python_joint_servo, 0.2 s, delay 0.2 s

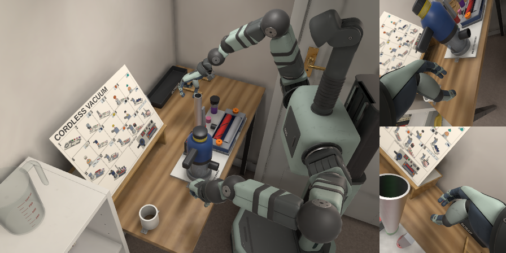R joints 160 -5 -32 124 -33 0 7, 484 -279 210, 8 25 -96, 97 -24 2, 32, tips 12 17 104, 20 62 105, 5 62 105, -8 34 55. L joints 144 51 33 120 27 -18 -79, 446 182 142, -1 1 -100, -51 86 1, 42, tips 12 -12 104, 19 -66 105, 5 -66 105, -9 -34 56. Torso joints 613. Base. Camera 489 776 1092, -1 -70 -71, -100 1 0
right.servo_j([2.784, -0.090, -0.563, 2.165, -0.584, -0.008, 0.128])
right.gripper.move(0.032)
right.move_thumb(0.012, 0.017, 0.104)
right.move_index(0.020, 0.062, 0.105)
right.move_middle(0.005, 0.062, 0.105)
right.move_ring(-0.008, 0.034, 0.055)
left.servo_j([2.508, 0.895, 0.575, 2.098, 0.472, -0.313, -1.380])
left.gripper.move(0.042)
left.move_thumb(0.012, -0.012, 0.104)
left.move_index(0.019, -0.066, 0.105)
left.move_middle(0.005, -0.066, 0.105)
left.move_ring(-0.009, -0.034, 0.056)
torso.move(0.613)
base.move(0.000, 0.000, 0.000)

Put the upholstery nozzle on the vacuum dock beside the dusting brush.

right.servo_j([2.584, -0.056, -0.554, 1.834, -0.570, -0.127, -0.025])
right.move_thumb(0.013, 0.017, 0.104)
right.move_index(0.020, 0.061, 0.105)
right.move_middle(0.005, 0.061, 0.105)
left.servo_j([2.509, 0.896, 0.575, 2.100, 0.473, -0.313, -1.380])
left.move_index(0.019, -0.067, 0.105)
left.move_ring(-0.009, -0.034, 0.055)
